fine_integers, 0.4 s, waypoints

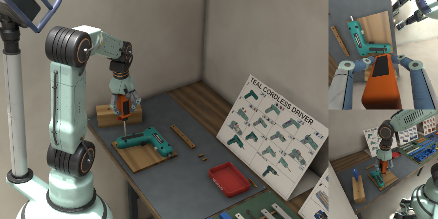R 309 89 206, 3 0 -100, -47 88 -2, 42, tips 0 -30 146, 26 12 146, -23 17 145. Base. Camera -714 -932 1263, 63 50 -59, 63 -78 0
30926,8891,20591,-7564,30229,-166,4168,0,-2960,14557,2592,1208,14648,-2250,1720,14505,0,0,0

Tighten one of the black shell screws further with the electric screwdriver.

30797,8565,19806,-7570,30239,14,2673,0,-176,13197,-733,-863,12445,749,-462,12520,-2,-1,6
